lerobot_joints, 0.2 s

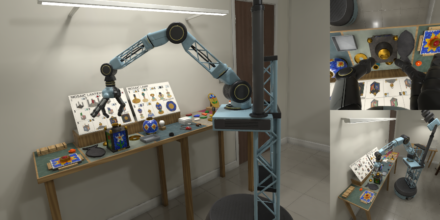R joints -29 38 -14 80 11 61 -36, 790 274 232, 3 3 -100, 66 75 4, 53, tips 0 -39 176, 30 124 158, 0 37 178, -30 124 158. Torso joints 521. Base. Camera -53 1395 502, 39 -90 -20, -92 -38 -9
{"j1.pos": -29.3, "j2.pos": 38.1, "j3.pos": -14.1, "j4.pos": 79.6, "j5.pos": 10.8, "j6.pos": 61.2, "j7.pos": -35.6, "grip.pos": 35, "thumb_x.pos": 0.0, "thumb_y.pos": -38.7, "thumb_z.pos": 175.6, "index_x.pos": 30.3, "index_y.pos": 123.9, "index_z.pos": 157.8, "middle_x.pos": 0.0, "middle_y.pos": 37.2, "middle_z.pos": 178.3, "ring_x.pos": -30.3, "ring_y.pos": 123.9, "ring_z.pos": 157.7, "t1.pos": 521.0, "forward.pos": 0.0, "left.pos": 0.0, "turn_left.pos": 0.0}

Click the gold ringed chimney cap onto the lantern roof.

{"j1.pos": -33.7, "j2.pos": 31.9, "j3.pos": -19.3, "j4.pos": 88.6, "j5.pos": 14.4, "j6.pos": 51.4, "j7.pos": -38.8, "grip.pos": 45, "thumb_x.pos": 0.0, "thumb_y.pos": -47.5, "thumb_z.pos": 175.6, "index_x.pos": 30.3, "index_y.pos": 124.6, "index_z.pos": 157.6, "middle_x.pos": 0.0, "middle_y.pos": 45.3, "middle_z.pos": 178.2, "ring_x.pos": -30.3, "ring_y.pos": 124.7, "ring_z.pos": 157.0, "t1.pos": 521.6, "forward.pos": 0.0, "left.pos": 0.0, "turn_left.pos": 0.0}
